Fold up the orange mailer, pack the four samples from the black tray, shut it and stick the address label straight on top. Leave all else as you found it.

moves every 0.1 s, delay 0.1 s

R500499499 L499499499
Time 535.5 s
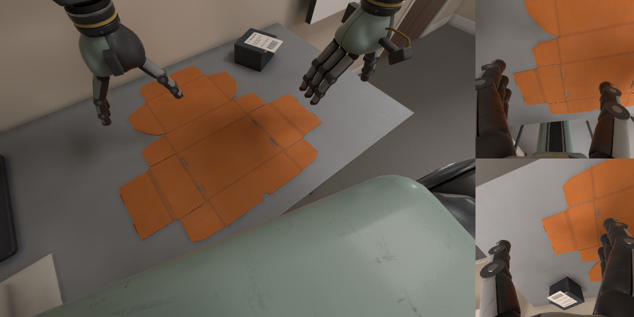C560 R556574347499600500406500465126t500425645i523574647m500574647r477574647e608487293 L449575332500600499593501536126t500576645i523426647m500426647r477426647e405488273 E479560

R499497499 L499498499
R499493498e499494502 L500494499e500495501
R500488498e499488502 L500488498e500489501
R500483499e499483502 L499483498e500484501
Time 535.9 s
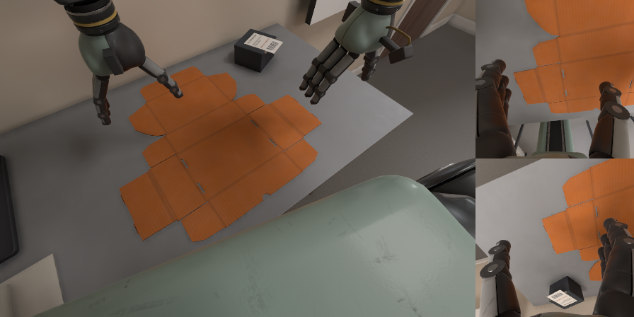C560 R556573346499600500406499465126t500425645i523574647m500574647r477574647e608487293 L449575332500600499593501536126t500576645i523426647m500426647r477426647e405488273 E479560

R499479499e498480501 L499479498e501480500
R499474499e498477500 L499474499e502478499
R500475498e498478500 L500475499e502479500
R500476499e498478501 L500477499e501480501
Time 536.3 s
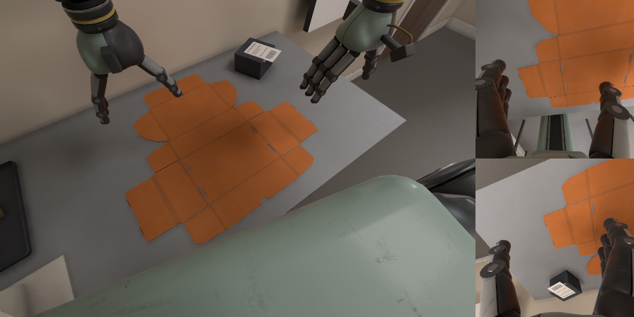C560 R556572347499600500406499465126t500425645i523574647m500574647r477574647e608487293 L449573332500600499593501536126t500576645i523426647m500426647r477426647e406488272 E479560

R500480498e499480502 L500480498e500481502
R499479499e499479502 L499479499e500480501
R499479499e498479502 L499479499e500480501
R499477499e498478501 L499478499e501479501
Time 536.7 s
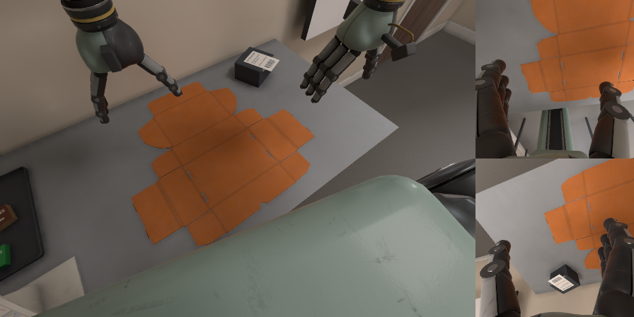C560 R556572347499600500406499465126t500425645i523574647m500574647r477574647e608487292 L449573332500600499593501536126t500576645i523426647m500426647r477426647e406488272 E479560

R500479498e499480501 L500480498e500480501
R500478498e499479501 L500479498e501480501
R499480498e499480502 L500480498e500481501
R499479499e499479502 L499479499e500480501
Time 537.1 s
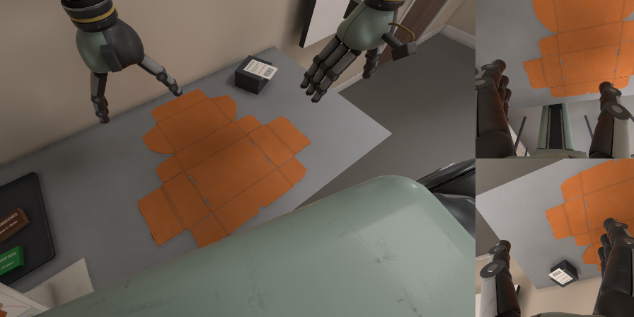C560 R556572347499600500406499465126t500425645i523574647m500574647r477574647e608486292 L449573332500600499593501536126t500576645i523426647m500426647r477426647e406487272 E479560

R499478499e499479502 L499478499e501480501
R499478499e499479501 L499479499e501480501
R500480498e499480502 L500481498e500481501
R500479498e499479501 L500480498e500480501
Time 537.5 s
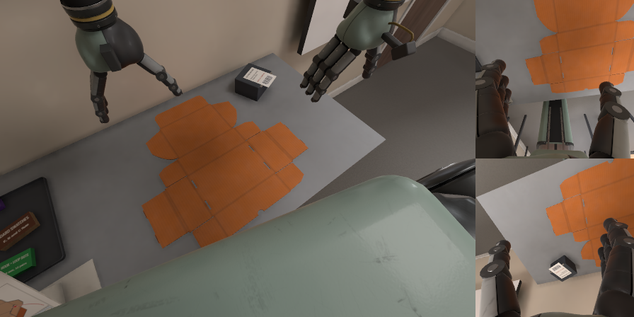C560 R556572347499600500406499465126t500425645i523574647m500574647r477574647e608487292 L449573332500600499593501536126t500576645i523426647m500426647r477426647e406488272 E479560

R499479498e499479502 L499479498e500480501
R499479498e499479502 L499478499e500480501
R500481498e499480503 L499481499e500482502
R500486499e500482504 L499486498e499484503
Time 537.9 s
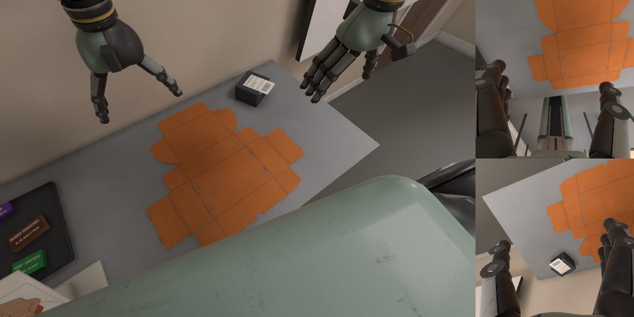C560 R556572346499600500406499465126t500425645i523574647m500574647r477574647e608487292 L449573332500600499593501536126t500576645i523426647m500426647r477426647e406488272 E479560

R499492499e499489504 L500492498e499490502
hold
L499499499
hold
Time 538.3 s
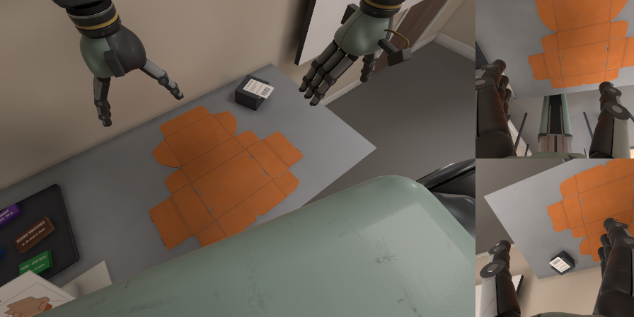C560 R556574346499600500406499465126t500425645i523574647m500574647r477574647e608487293 L449575332500600499593501536126t500576645i523426647m500426647r477426647e405488273 E479560

hold
hold
E505499
E525497
E557493
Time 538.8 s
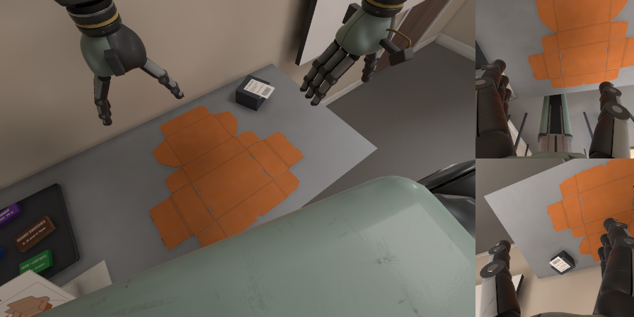C560 R557574346499600500406499466126t500425645i523574647m500574647r477574647e609487292 L450575333499600499594501535126t500576645i523426647m500426647r477426647e406488274 E479560

E590490
E614487
E624486
E617486
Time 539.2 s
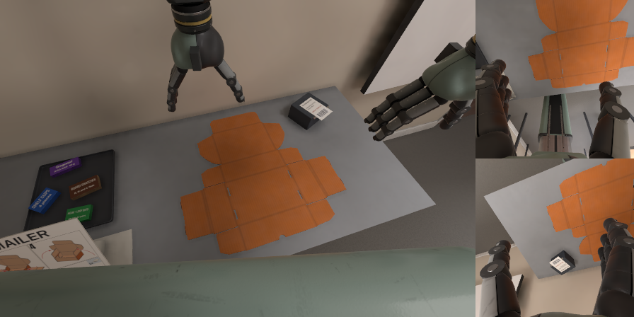C558 R593574316499600501400499502126t500425645i523574647m500574647r477574647e622487247 L489576343499600499600501498126t500576645i523426647m500426647r477426647e426488305 E501557

R499498499 E594489
E558493
hold
hold
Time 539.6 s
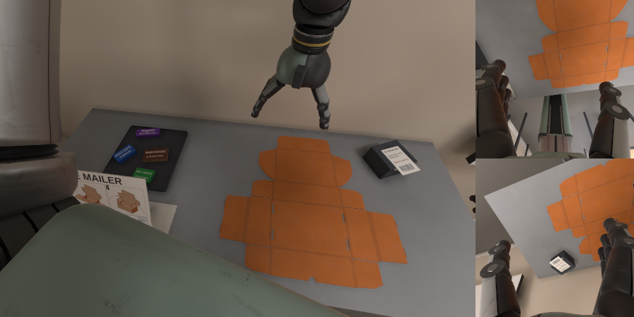C555 R616575275500600501408499540126t500425645i523574647m500574647r477574647e617488200 L530576339499600500592501461126t500576645i523426647m500426647r477426647e457489326 E523555

hold
hold
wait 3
B497495502
B491487506
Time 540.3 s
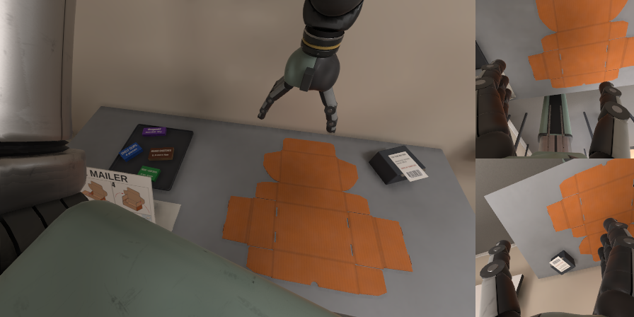C555 R617575272500600501409499541126t500425645i523574647m500574647r477574647e616488197 L532576338499600500591501459126t500576645i523426647m500426647r477426647e458489327 E524554

B485478511
B480470515
B474461518
B470455521
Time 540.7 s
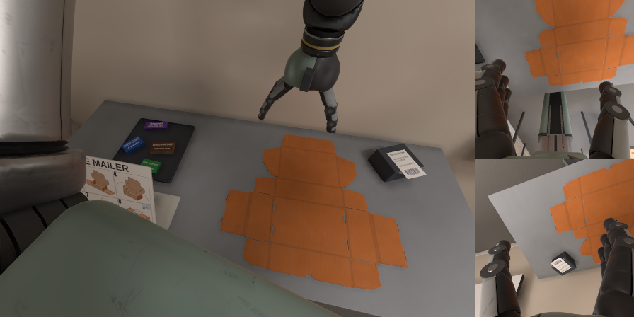C555 R617575272500600501409500541126t500425645i523574647m500574647r477574647e618488194 L532576337499600499591501459126t500576645i523426647m500426647r477426647e460489323 E524554

B468450524
B465446526
B464444527
B465445527
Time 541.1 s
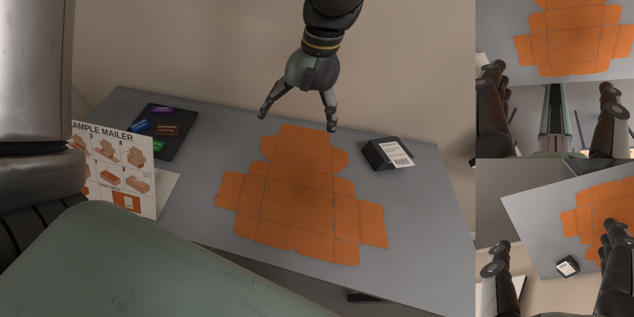C555 R617575272500600501409500541126t500425645i523574647m500574647r477574647e616488197 L532576338499600499591501459126t500576645i523426647m500426647r477426647e459489327 E524554

B465445526
B466448525
B469453523
B473459520
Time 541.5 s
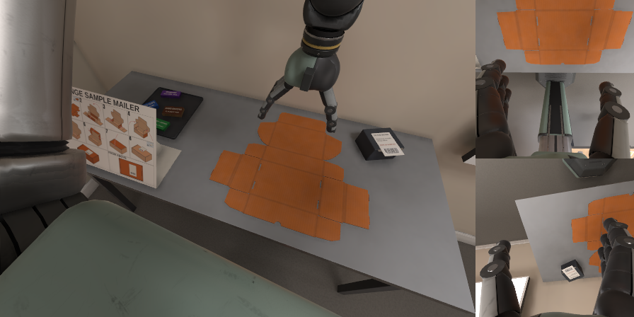C555 R617575273500600501409499541126t500425645i523574647m500574647r477574647e616488198 L532576338499600500591501459126t500576645i523426647m500426647r477426647e458489328 E524554

B477465517
B482473513
B488482509
B493490505
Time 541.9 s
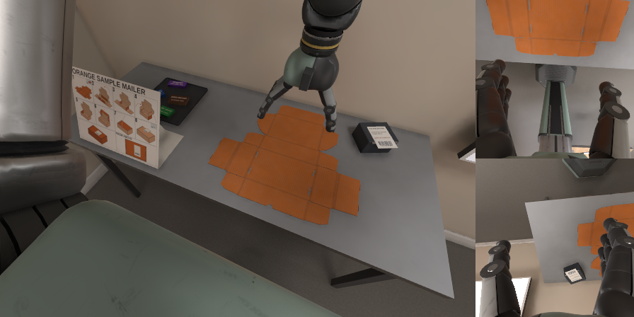C555 R617575273500600501409499541126t500425645i523574647m500574647r477574647e615488199 L531576339499600500591501459126t500576645i523426647m500426647r477426647e458489328 E524554

hold
hold
hold
hold
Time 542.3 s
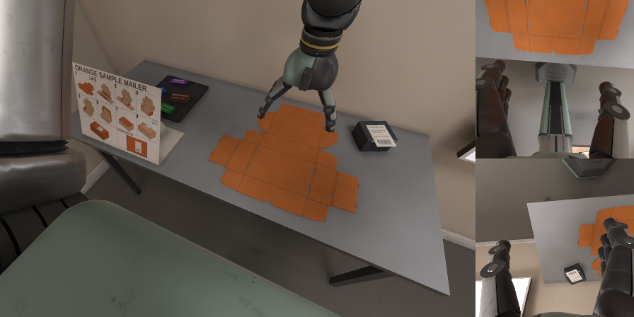C555 R617575273500600501409500541126t500425645i523574647m500574647r477574647e616488198 L531576338499600499591501459126t500576645i523426647m500426647r477426647e458489327 E524554

hold
Rt500502500i500498500m500498500r500498500 L501510502500486500500
Rt500505500i500495500m500495500r500495500 L501523509500471500500e506513510
Rt500508500i500492500m500492500r500492500 L500529513500465500500e507513509
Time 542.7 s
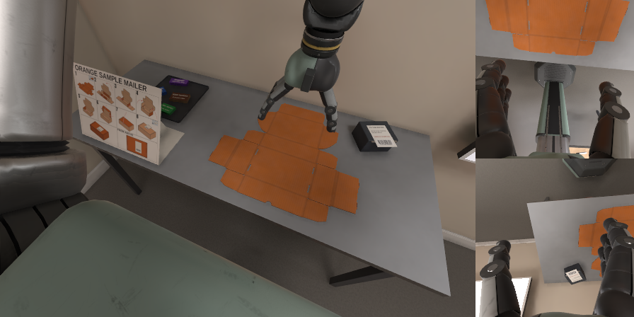C555 R617575272500600501409499541126t500425645i523573647m500573647r477573647e616488198 L532578339499600500594501467126t500576645i523426647m500426647r477426647e459491329 E524554

Rt500510500i500490500m500490500r500490500 L500528512500466499500e506515511
Rt500510500i500490500m500490500r500490500 L501527511500466499500
Rt500508499i500490499m500490499r500490499 L502526510500465499500
Rt500506499i500490499m500490499r500490499 L501526510500466500500
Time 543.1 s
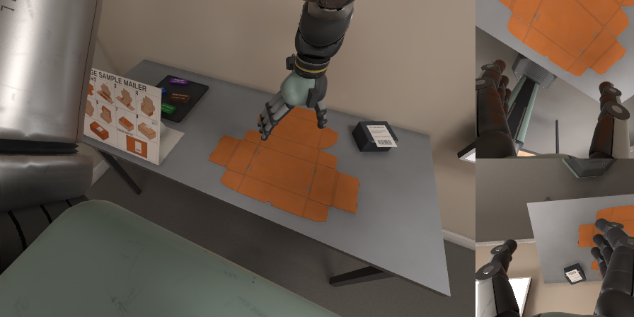C555 R617575272500600501409499541105t500437646i523560647m500560647r477560647e616488197 L533592344499600499597501524126t500576645i523426647m500426647r477426647e462500335 E524554

Rt500506500i500489500m500489500r500489500 L501527510500466500500
Rt500507500i500489500m500489500r500489500 L501527510500466500500
Rt500508500i500489500m500489500r500489500 L501526510500466500500
Rt500509500i500489500m500489500r500489500 L501527511500465500500
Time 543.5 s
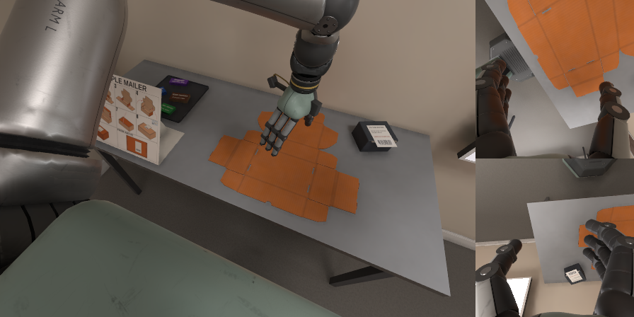C555 R617575272500600501409499541085t500444645i523547647m500547647r477547647e616488197 L534604349499600499572501569126t500576645i523426647m500426647r477426647e464510340 E524554

Rt500509500i500489500m500489500r500489500 L501527510501466500500
Rt500510499i500495500m500495500r500495500 L501527510501466500500e506521507
Rt500510500i500495500m500495500r500495500 L501526510500466499500
Rt500510500 L501526511500467499500
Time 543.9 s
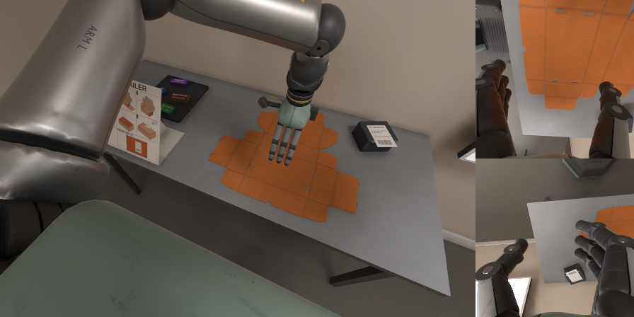C555 R617575272500600501409499541066t500453645i523536647m500536647r477536647e616488197 L535615353499600499534501594126t500576645i523426647m500426647r477426647e466518343 E524554

Rt500510500i500497500m500497500r500497500 L501527511500466500500
Rt500508499i500495499m500495499r500495499 L502526510500466500500
Rt500501500i500499500m500499500r500499500 L502526510501466500500
Rt500501500 L501527510501466500500
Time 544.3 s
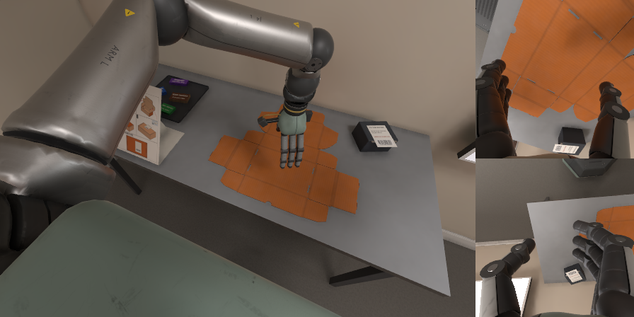C555 R617575272500600501409499541052t500463645i523533646m500533646r477533646e616488197 L536627358500600499483501599126t500576645i523426647m500426647r477426647e468529345 E524554

Rt500501500 L501527511500466499500
L501527511500466499500
L501526511500466500500e508521500
L501526509500466500500
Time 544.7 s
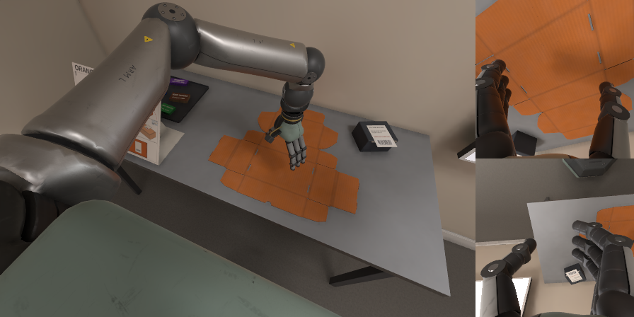C555 R617575272500600501409499541051t500464645i523533647m500533647r477533647e616488197 L538640363500600499432500573126t500576645i523426647m500426647r477426647e472542346 E524554

L501526508501469500500
L500527506501479499500
L499528504500490499500
L499519501500497499500
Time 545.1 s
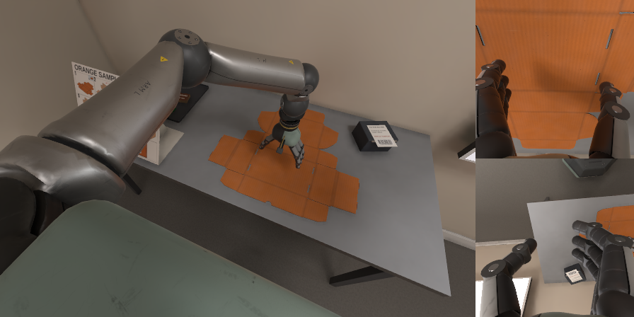C555 R617575272500600501409499541050t500465645i523533647m500533647r477533647e616488197 L538652367500600500409500542126t500576645i523426647m500426647r477426647e474551346 E524554

L499509500
hold
hold
L499499499
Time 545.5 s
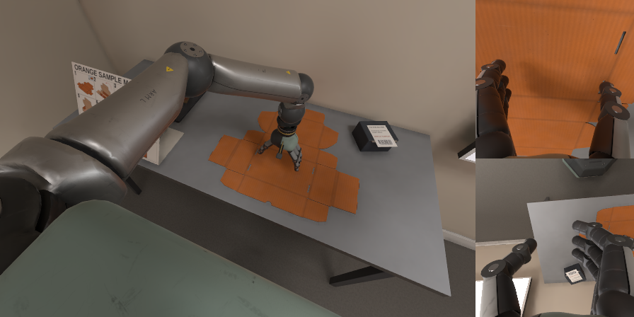C555 R617575272500600501409499541050t500465645i523533647m500533647r477533647e616488197 L538656367500600500408500540126t500576645i523426647m500426647r477426647e474553345 E524554

hold
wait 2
R497498499 L498498499
L497498499
hold
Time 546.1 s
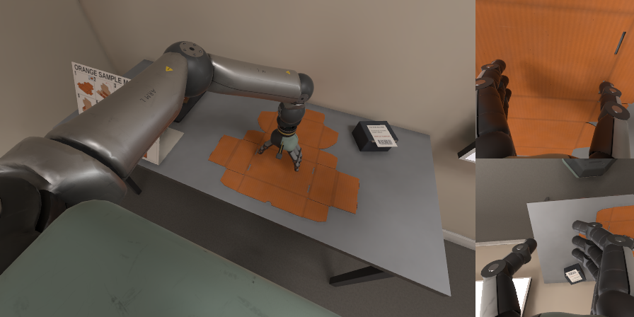C555 R617574272500600501409499541050t500465645i523533647m500533647r477533647e616488197 L538656367500600500409500541126t500576645i523426647m500426647r477426647e474553345 E524554

hold
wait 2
R499499499501501500500
R501499499502502501500
R503500499503503502500e503503496
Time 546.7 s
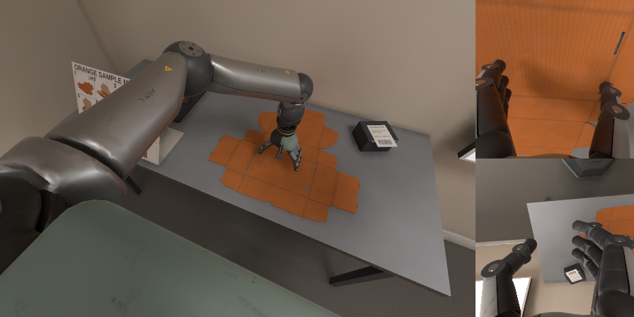C555 R617574272500600501409499542050t500465645i523533647m500533647r477533647e616488196 L538656367500600500409500540126t500576645i523426647m500426647r477426647e474553345 E524554

R506501499504504503500
R508501499505505504500e504508490
R509502499506507505500e504511487
R510503499507508506500e505513485
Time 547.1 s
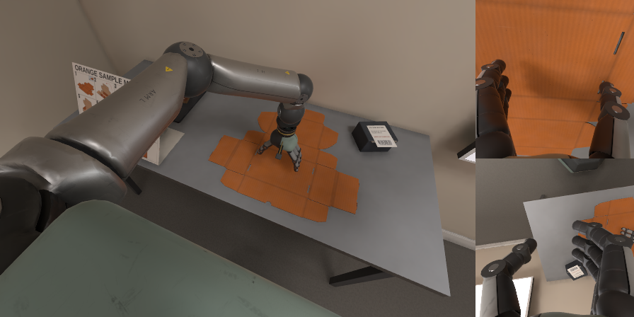C555 R620576272495600507412492547050t500465645i523533647m500533647r477533647e618492192 L538657367500600500409500540126t500576645i523426647m500426647r477426647e474553345 E524554

R511505500508508507500e507517484
R511507501509508507500e508521483
R511509502509509508500e509524483
R511510504510509510500e510527483
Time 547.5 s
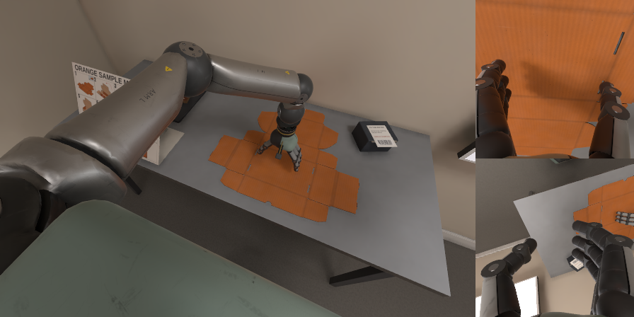C555 R625578273486597520420477555050t500465645i523533647m500533647r477533647e620499184 L538656367500600500409500540126t500576645i523426647m500426647r477426647e474553346 E524554

R510513506510509511500e511530484
R508516508510509511500e512534487
R506517511510508511500
R504519515511507512500
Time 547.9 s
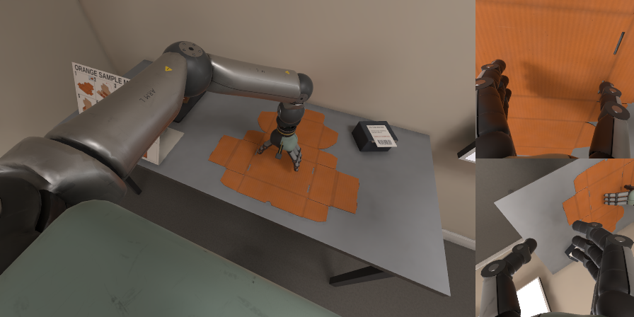C555 R629584276475590536433457560050t500465645i523533647m500533647r477533647e624512177 L538656367500600500409500540126t500576645i523426647m500426647r477426647e474553346 E524554

R500521519510506512500e514541498
R496522523509506512500e515544503
R493523526509505512500e513541508
R490522529508503512500e513536513
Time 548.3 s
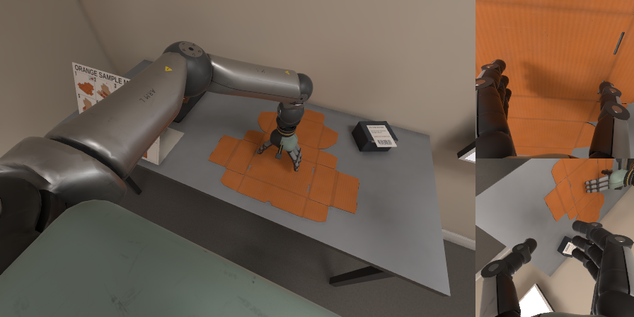C555 R630594287462575553451434558050t500465645i523533647m500533647r477533647e631533176 L538656367500600500409500540126t500576645i523426647m500426647r477426647e474553346 E524554

R485521532507502511500e513534518
R481521534506501510500e513534523
R479520536506500509500
R476518537505499508500e511527529
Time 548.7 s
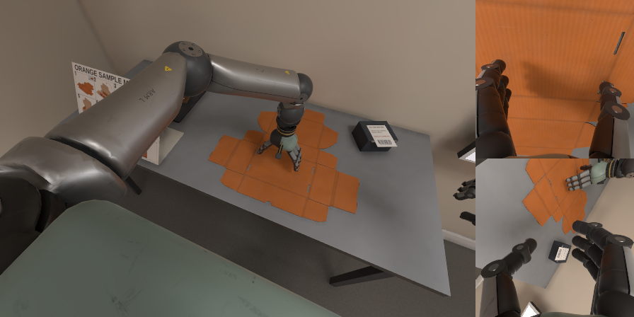C555 R625602299453564560463423552050t500465645i523533647m500533647r477533647e635544182 L538656367500600500409500540126t500576645i523426647m500426647r477426647e474553346 E524554

R475517535503498506500e510521533
R475514534503497504500e509514534
R474513533502497503500e507508535
R475512530501497502500e507506537
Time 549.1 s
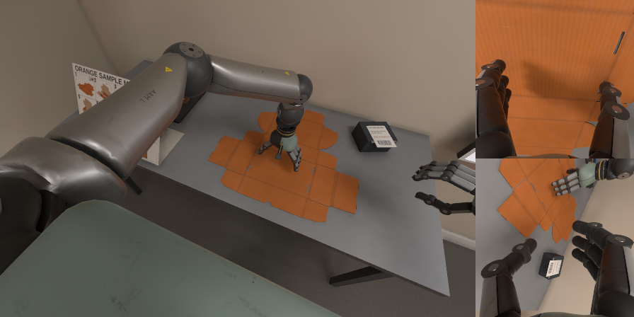C555 R613611317444555562470417546050t500465645i523533647m500533647r477533647e640553199 L538656367500600500409500541126t500576645i523426647m500426647r477426647e473553346 E524554

R476511528501496501500e504502536
R478510525500497499500e504499536
R481508522500497498500e502497532
R484507520500497497500e501494531
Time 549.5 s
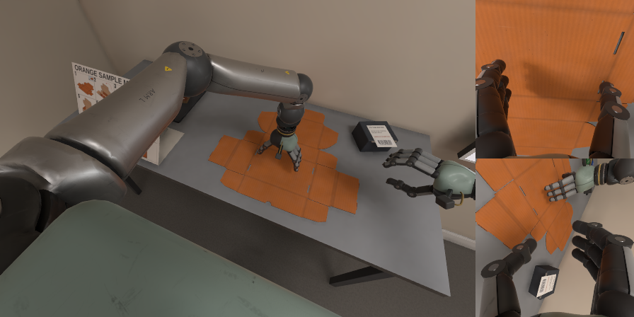C555 R604615328440554559468416544050t500465645i523533647m500533647r477533647e641554210 L538657367500600500409500540126t500576645i523426647m500426647r477426647e474553345 E524554

R487506517500497496500e500490529
R490504515500498496500e500490526
R493504512500498496500e499492522
R495503510500499496500e499492519
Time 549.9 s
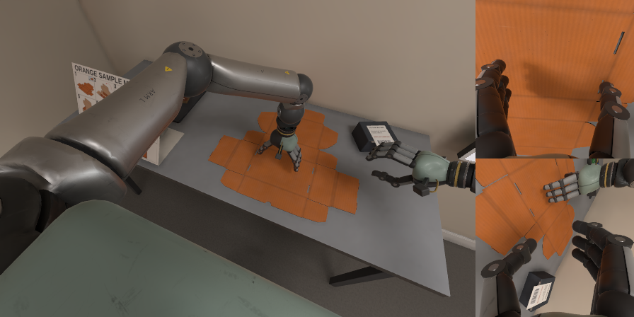C555 R599619336440557556462418543050t500465645i523533647m500533647r477533647e641550221 L538657367500600500409500540126t500576645i523426647m500426647r477426647e474553345 E524554

R496502509500499496500e499492517
R497501506499499497500e498492515
R498501504499499497500e498494512
R499499503e498495509
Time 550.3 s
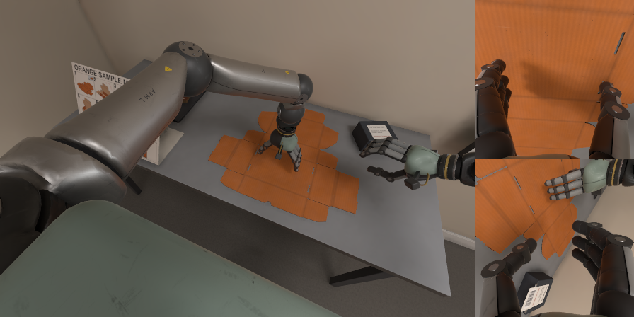C555 R598620340442560555457420543050t500465645i523533647m500533647r477533647e640546227 L538656367500600500409500541126t500576645i523426647m500426647r477426647e474553345 E524554

hold
hold
hold
R504515509 L496511499
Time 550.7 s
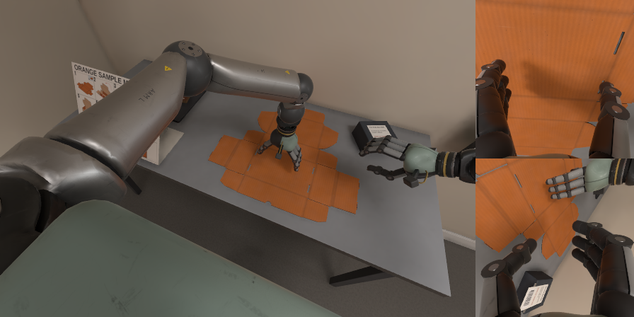C555 R598620341443561554456421543050t500465645i523533647m500533647r477533647e640545229 L538656367500600500409500540126t500576645i523426647m500426647r477426647e474553345 E524554

R510530519 L493522498
R512537523 L493524499
R512536523501500499500 L495519500
R512535521 L498513499
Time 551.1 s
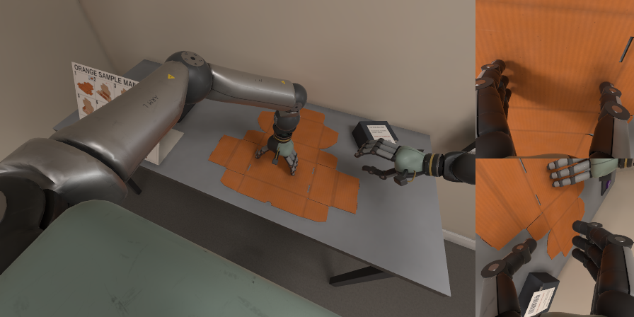C555 R603633349443562554456421543050t500465645i523533647m500533647r477533647e638550237 L536665366500600500409500540126t500576645i523426647m500426647r477426647e473557345 E524554

R513535521 L498510498
R513536522 L498510498
R511534521 L499511496
R506521514 L506511485t500498501
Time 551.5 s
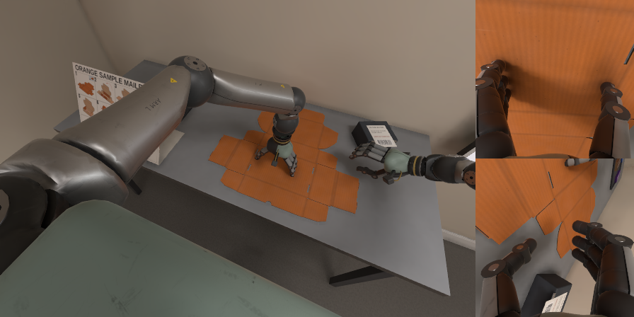C555 R609649359443561554455421542050t500465645i523533647m500533647r477533647e632561252 L536666367501600501409500540126t500577644i523426646m500426647r477426647e474559345 E524554

R502507505 L514511472
L519511461t500495502e520507493
Re499497502 L517510463t500492504e520506492
R500498499 L510509476t500491504e515507494
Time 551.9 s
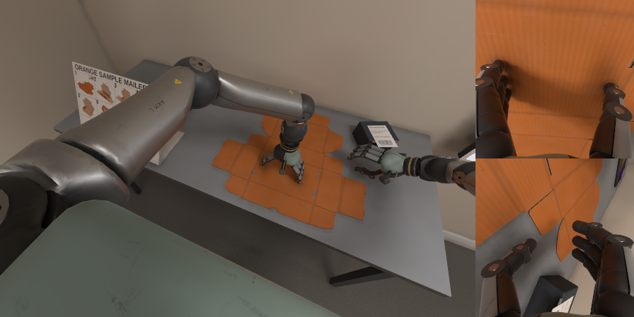C555 R610652361443561555455421542050t500465645i523533647m500533647r477533647e629565256 L543666356501600501408501540126t500581643i523425646m500426646r477426647e478559344 E524554

L501508491t500491504r500499500e507507496
Lt500490505i500501501
Lt500489505
Lt500489505i500502501
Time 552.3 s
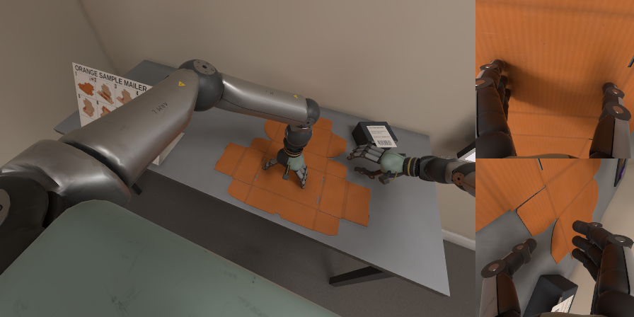C555 R610653361443561555455421542050t500465645i523533647m500533647r477533647e629565256 L544667355501600500408501540126t500580643i523425646m500425646r477425647e479560343 E524554

Lt500488505
Li500503501
Lt500487505r500501500
R500499501 Li500504501m500502501
Lt500486505
R500500500 Li500504502
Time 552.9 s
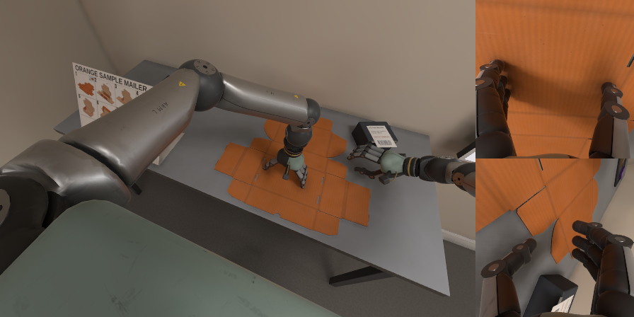C555 R610652361443561555455421542050t500465645i523533647m500533647r477533647e629565256 L544667355500600501408500540126t500578644i523424646m500425646r477425646e479560343 E524554

Lt500486505i500505502r500502501
Lt500485505m500503502
hold
R499503500 Lt500485505i500506503m500504502r500503501
R499510500 L499510496t500484505i500507503
R499515500 Lm500505501
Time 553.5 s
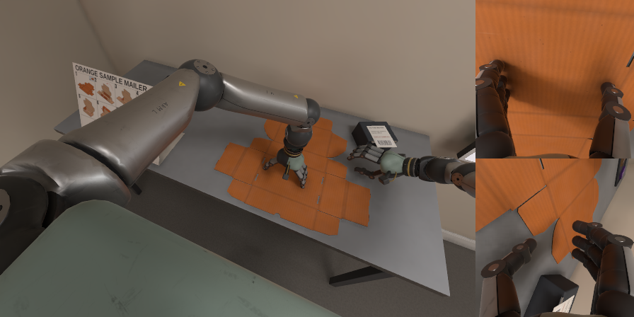C555 R611654361443561555455421542050t500465645i523533647m500533647r477533647e629565257 L544667355501600501408500540126t500578644i523424646m500424647r477425646e479560343 E524554

R498516499
R494512501 Lt500483506i500508503r500503501
R488506504 Lm500505502r500503502
R486502506 Lt500482507r500504502
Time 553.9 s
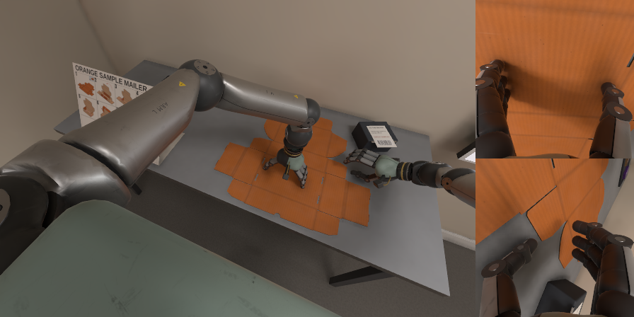C555 R609659362443561555455421542049t500466644i523533647m500533647r477533647e627570258 L544667355501600501408500540126t500578644i523425646m500425646r477425646e479560343 E524554

R490501504 Li500508503m500505502
R495501501
Rt500498501 L499511497t500481506i500509503
Lm500505502
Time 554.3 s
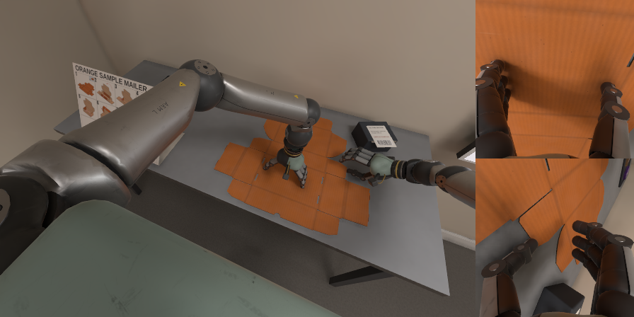C555 R606660363444562555455421542049t500466644i523533647m500533647r477533647e626570260 L544667355500600501408500540126t500577644i523425646m500425646r477426647e479560343 E524554

hold
Rt500498501 Lt500480506
R496498501 Lm500506502
R495492501t500497501
R493485501 Li500510503
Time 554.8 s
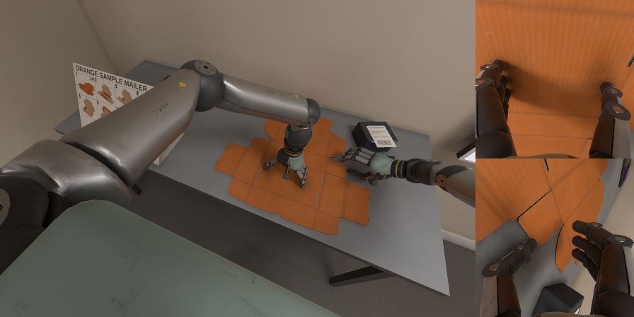C555 R606659363444562555455421542051t500464645i523533647m500533647r477533647e626570260 L544667355500600501408500540126t500577644i523425646m500426646r477426647e480560343 E524554

R491476503 Lt500480507i500510504
R487474505t500503500 Lt500479507
R482474507 Lr500504501
R477477509t500506499 Lm500505503
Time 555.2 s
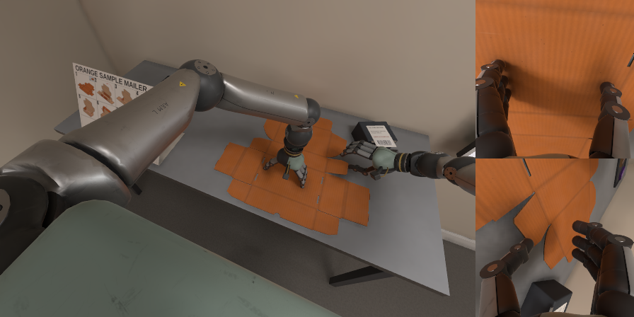C555 R604650364444562555454422543055t500460646i523533647m500533647r477533647e628564258 L544667355500600501408500540126t500576645i523426647m500426646r477426647e479560343 E524554

R473482511t500507499
R476489510t500507499
R485497506t500504500
R504503499
